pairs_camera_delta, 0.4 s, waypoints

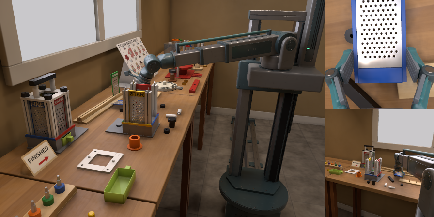R -153 -28 1347, -45 80 39, 35 -25 90, 76. Base. Camera 508, 2 -93 -37

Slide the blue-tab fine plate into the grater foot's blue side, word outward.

position x=-10 y=-29 z=-11 rotation rx=+13.9 ry=-20.1 rz=-6.2 grip=-6
